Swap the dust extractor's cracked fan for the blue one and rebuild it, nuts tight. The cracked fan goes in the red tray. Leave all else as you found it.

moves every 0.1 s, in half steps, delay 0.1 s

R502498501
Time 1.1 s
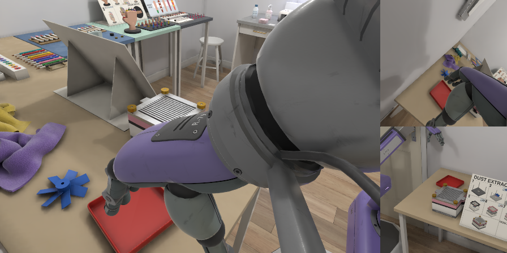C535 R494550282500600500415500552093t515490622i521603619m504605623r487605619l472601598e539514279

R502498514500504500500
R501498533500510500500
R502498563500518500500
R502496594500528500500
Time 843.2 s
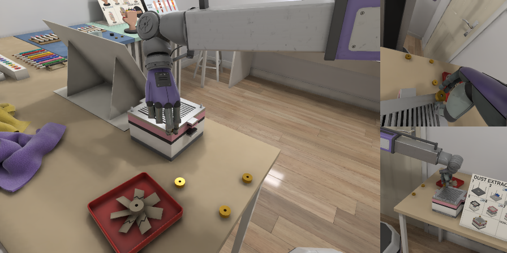C535 R491584372500600500524500403028t515526622i524569623m506569622r491531578l481532570e502529387

Rt500503500i500496500m500496500
R503498501t500499500i500496500m500496500
Ri500496500m500496500
Ri499495499m500496500
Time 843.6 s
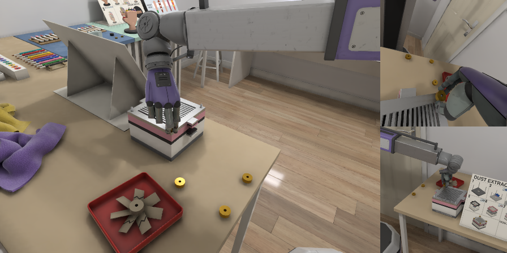C535 R491584372500600500524500403022t515528622i524564623m506564622r491531578l481532570e502530387

Ri499500500m500496500
Rt501505499i499497499m500498499
Rt502516495i499492498m500494497r501499496l501500498
Rt503520494i499489498m499491496l502499496
Rt502518494r500499496
R503498501500524500500t502518494i498489497m499491496r500499496l502500496
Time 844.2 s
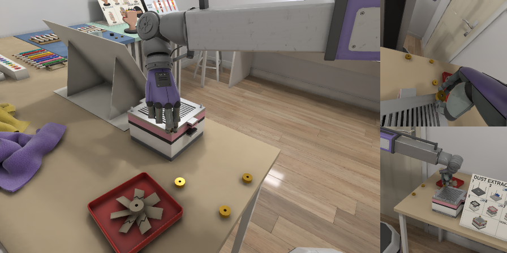C535 R491584372500600500524500403018t515530621i524563623m506562622r492531576l482532568e502530387

R503498501500566500500m500491496r500499496l502500496
R503498501500596500500t503519493i498488497m500490496r500499496
R503498501501608502500t504522492i498487497m500489496r500499496l501499496
R503498501501608502500t505525490i497486496m500488495r500499496l500499496
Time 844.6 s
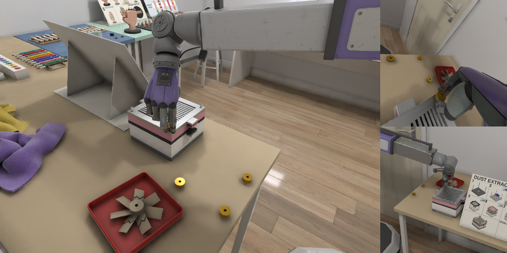C535 R491584372501600500483500401017t514530621i524562623m506562622r492529572l484531563e513529388

R503498501501608502500t505526489i497485495r500499496
R503498501501608502500i497486496r500499496l500500498
R504498500501608502500r500500496l500501498
R504498500501606502500
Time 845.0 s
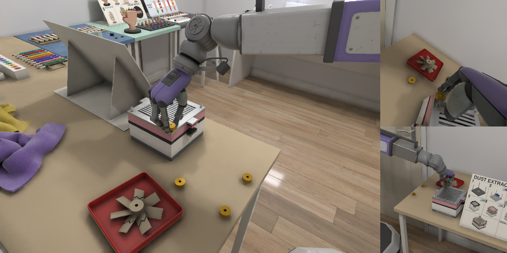C535 R490584372501600500418501443017t514530621i524562623m507561622r492528568l483530559e532529379

R504498500501606502500
R503498498504602502500i497485495r500500497
R503498498504596502500
R503498498503596501500
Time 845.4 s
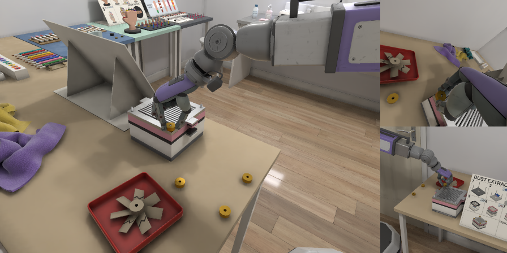C535 R491584372501600499401501515017t514530621i524562623m507561622r492528566l483531557e541528362

R501498497502598499500
R501498497502602499500
R502498499503606501500
R500498500503608501500
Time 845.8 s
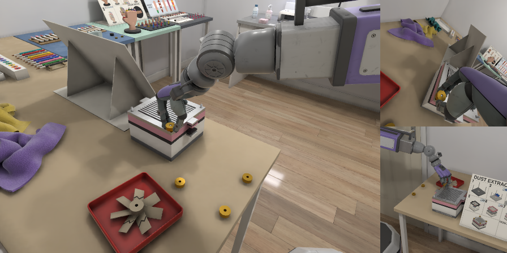C535 R491584372500600499436501576017t514530621i523563623m507562622r492528565l483531557e535528347

R500498500502608499500
R500498500501610497500
R500498500501608497500
R500498500501608497500
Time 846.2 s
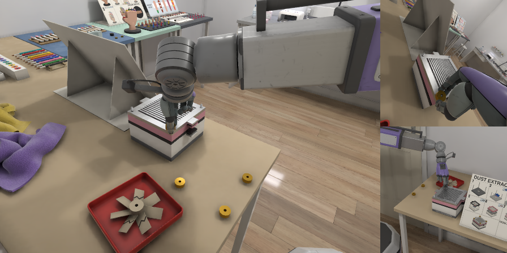C535 R491584372499600499519501598017t514530621i523562623m507562622r492528565l483531557e512529340

R500498500501608497500
R500498500501602497500
R498498501499564498500
R499498503499524498500
